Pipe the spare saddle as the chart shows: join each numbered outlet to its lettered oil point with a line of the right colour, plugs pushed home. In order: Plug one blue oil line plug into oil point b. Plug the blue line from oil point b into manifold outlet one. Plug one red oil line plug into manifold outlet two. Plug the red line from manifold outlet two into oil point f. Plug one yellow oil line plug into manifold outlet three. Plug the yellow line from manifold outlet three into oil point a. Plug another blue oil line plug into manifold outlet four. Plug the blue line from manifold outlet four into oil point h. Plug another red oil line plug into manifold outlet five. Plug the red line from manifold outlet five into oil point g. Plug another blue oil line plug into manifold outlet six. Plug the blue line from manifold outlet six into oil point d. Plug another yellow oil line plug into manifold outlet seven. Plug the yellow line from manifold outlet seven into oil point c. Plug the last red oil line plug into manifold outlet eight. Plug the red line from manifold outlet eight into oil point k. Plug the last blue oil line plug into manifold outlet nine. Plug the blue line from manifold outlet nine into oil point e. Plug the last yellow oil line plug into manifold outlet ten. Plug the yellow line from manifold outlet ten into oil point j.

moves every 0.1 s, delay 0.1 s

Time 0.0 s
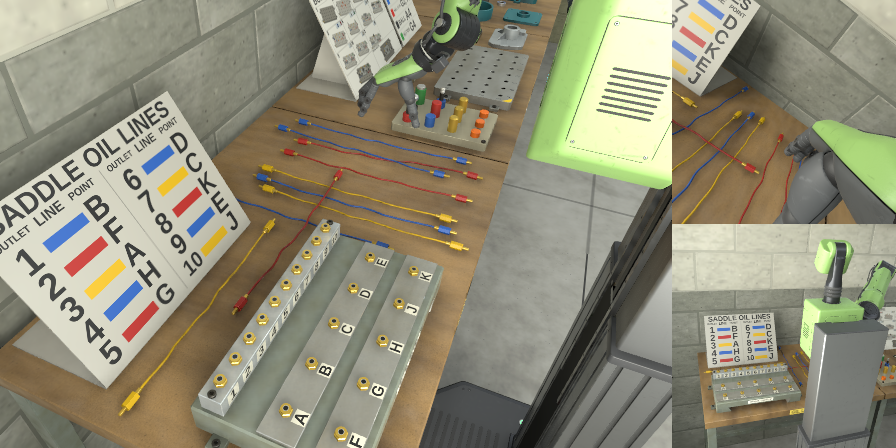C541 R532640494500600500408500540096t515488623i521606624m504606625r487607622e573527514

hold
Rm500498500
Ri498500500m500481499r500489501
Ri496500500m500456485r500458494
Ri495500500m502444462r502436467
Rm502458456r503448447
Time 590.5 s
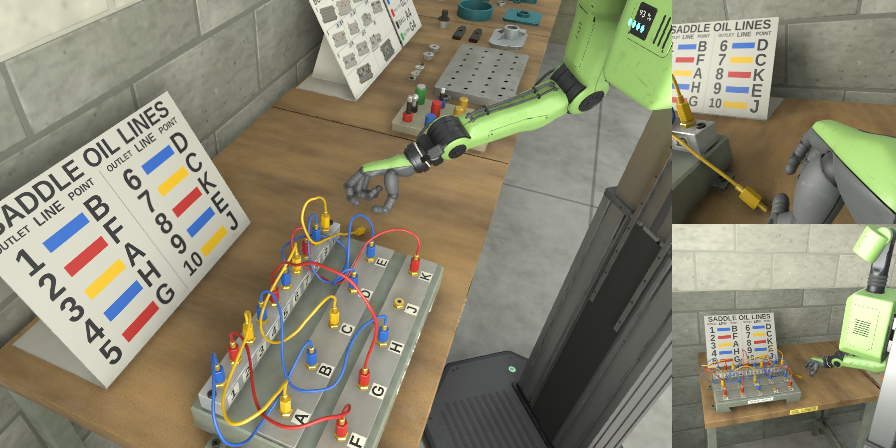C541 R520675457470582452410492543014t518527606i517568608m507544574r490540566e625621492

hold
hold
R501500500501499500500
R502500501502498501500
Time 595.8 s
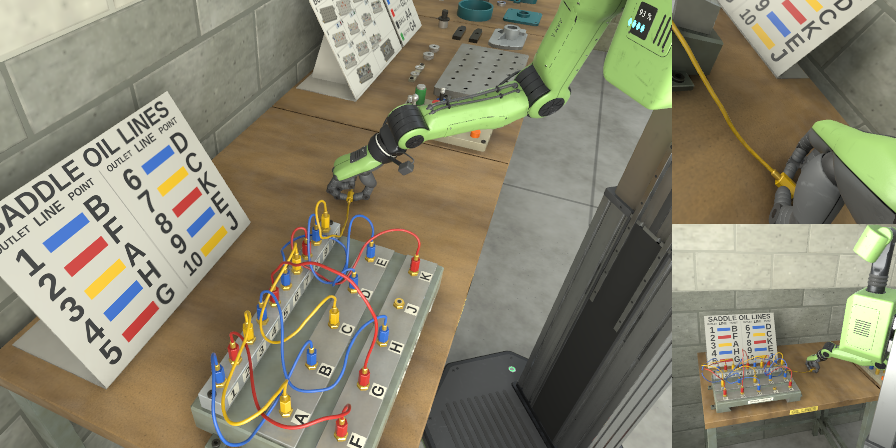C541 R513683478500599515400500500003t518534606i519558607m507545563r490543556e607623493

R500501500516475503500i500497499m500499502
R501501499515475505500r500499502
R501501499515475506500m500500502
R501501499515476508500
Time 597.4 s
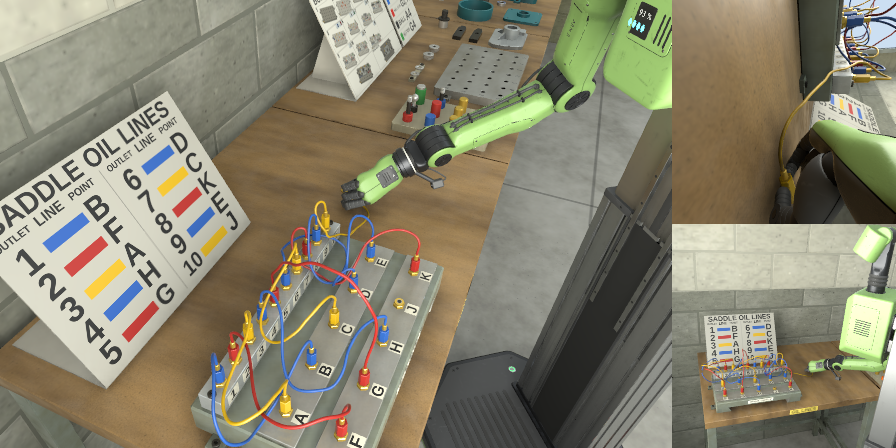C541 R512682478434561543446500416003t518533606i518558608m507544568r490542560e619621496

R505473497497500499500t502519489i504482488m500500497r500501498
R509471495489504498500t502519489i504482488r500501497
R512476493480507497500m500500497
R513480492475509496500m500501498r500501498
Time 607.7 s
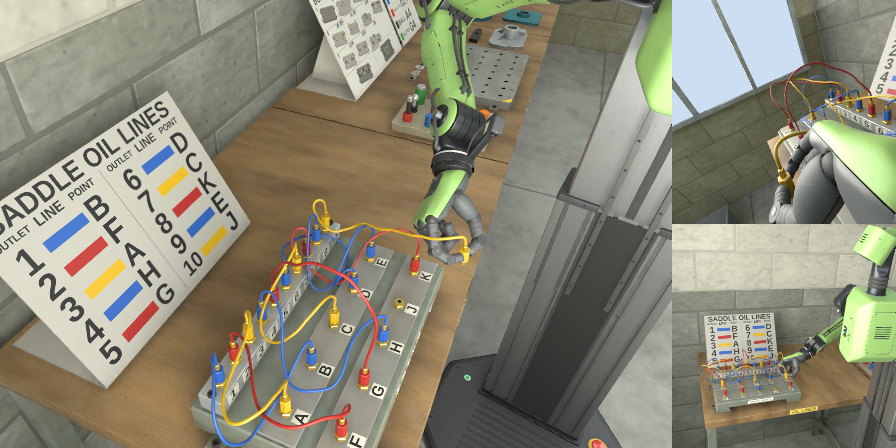C541 R552639386542563434414504449001t518535606i518557608m507545563r490543555e555585500

R496535500497509509500
R488535501498508505500
R478529502500504502500
R467520503
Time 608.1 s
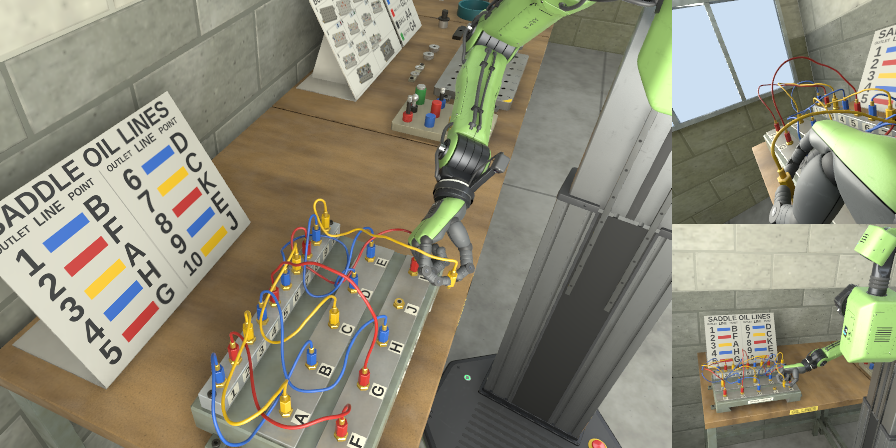C541 R548653386527564428410492458001t518535606i518557608m507545563r490543555e578599497

R462511503
R466504501
R475501500500500500500
R487500499
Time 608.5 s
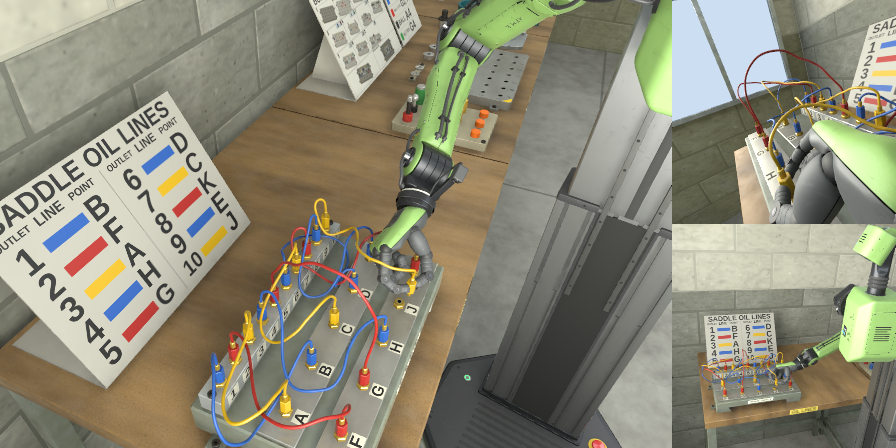C541 R533657387528564429410492458001t518535606i518557608m507545563r490543555e566599494

hold
hold
hold
hold
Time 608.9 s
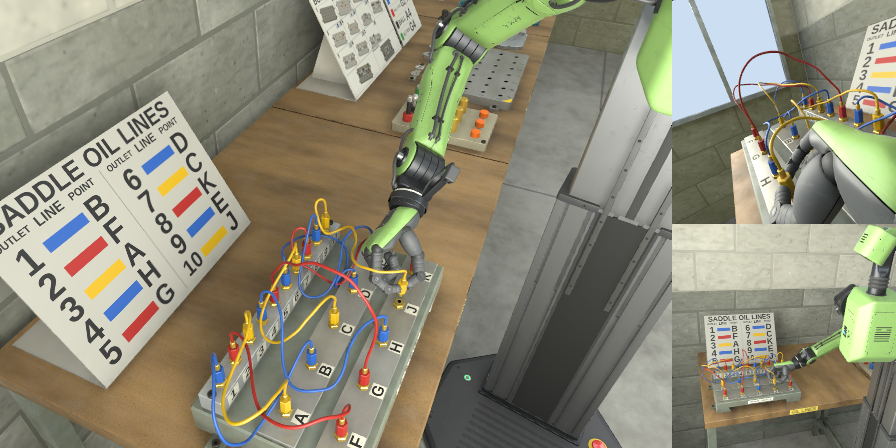C541 R531657387527564428410492458001t518535606i518557608m507545563r490543555e563598493

hold
hold
R500501501496499500500
R500502501491497500500
R500502503489497500500
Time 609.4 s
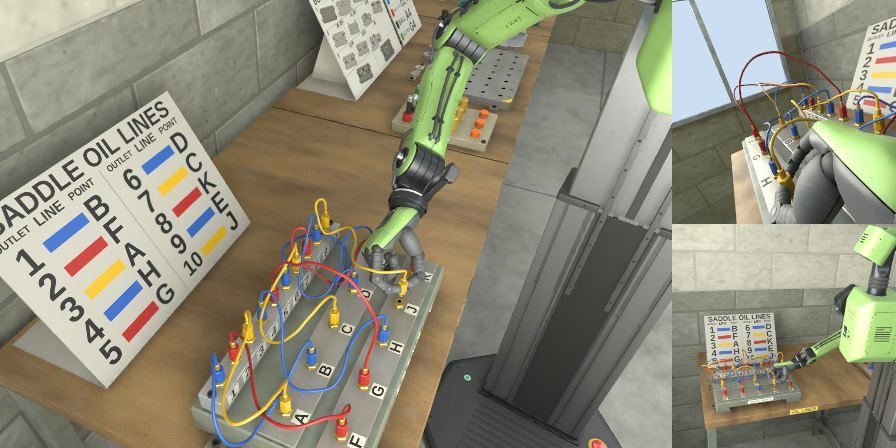C541 R531657387528563427410491458001t518535606i518557608m507545563r490543555e563598493

R500502503490497500500
R500504502494499500500
R501505501498501500500
R501505500500502500500
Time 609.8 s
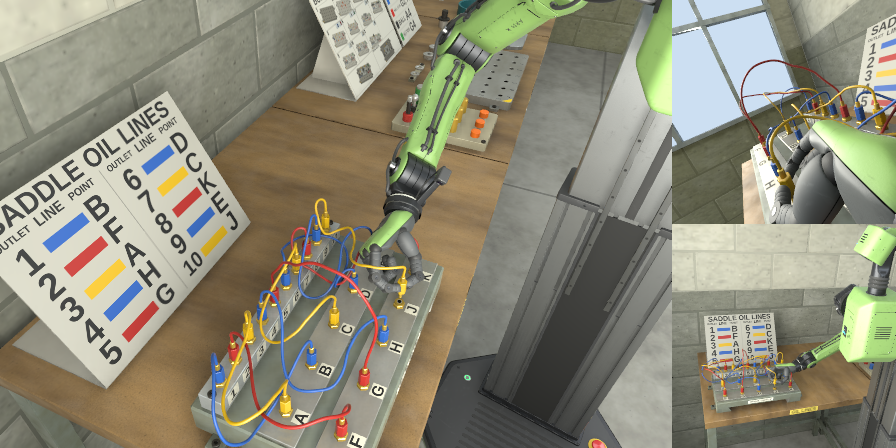C541 R531658388530553421411485456001t518535606i518557608m507545563r490543555e566601492

R500505499500502500500
R500506500500502500500
R500507500500502500500
R500506500500502500500
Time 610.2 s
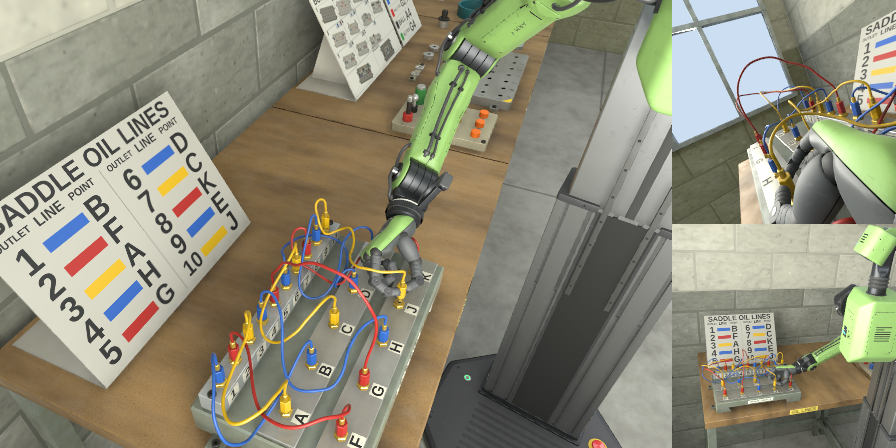C541 R531661388528553420410485459001t518535606i518557608m507545563r490543555e568603491

R500505500501501500500
R500504501506501502500
R500504501511500505500
R500502500513499506500
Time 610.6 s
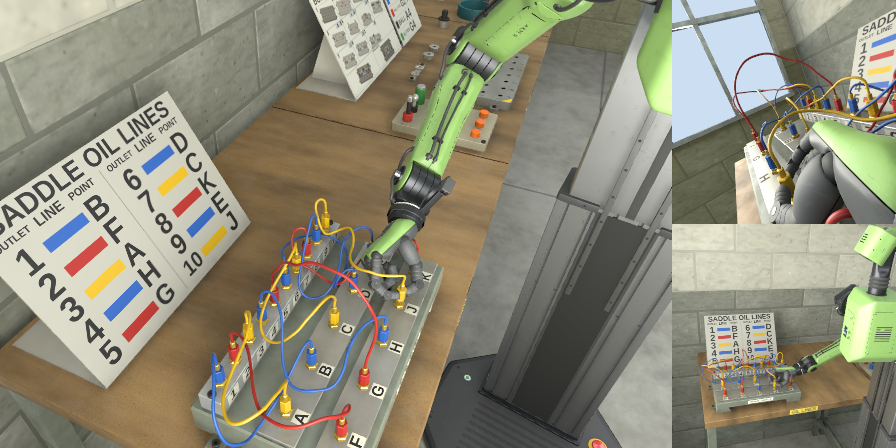C541 R531662387526555421409485460001t519535606i518558608m507545563r490543555e570604490

R500501501514499506500
R500501502514499506500
R500502502513500506500
R500503503508500504500
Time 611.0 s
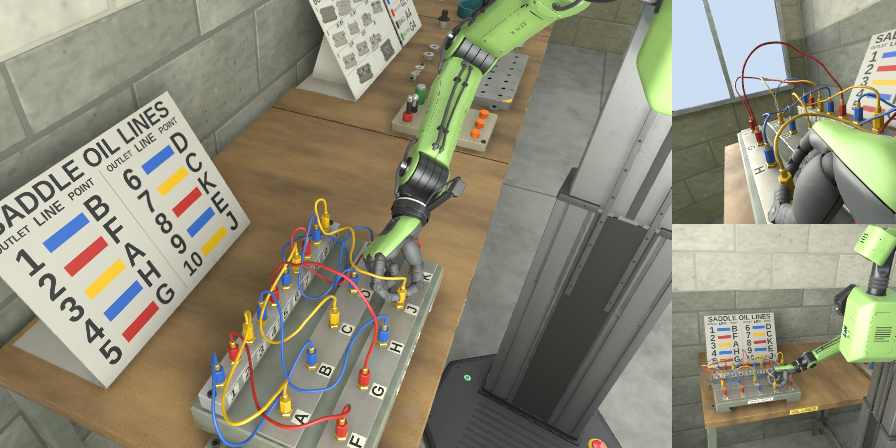C541 R531663388521571433411485456001t520535606i518558608m507545563r490543555e568602492

R500505504
R499505504502501500500
hold
hold
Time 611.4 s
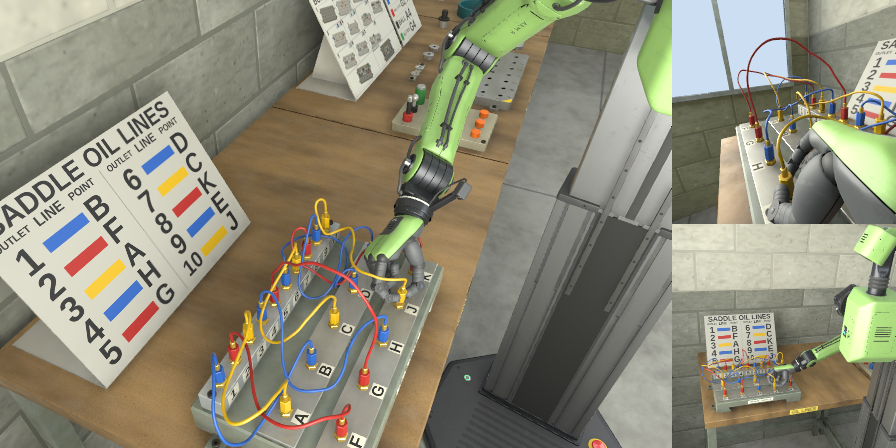C541 R531663388518576438412484455001t520535606i518558608m507545563r490543555e568602491

Rt499515492i503484490
R500505504t499505497i501494497
Rt500499500i500501500
Rt500498500i499502500
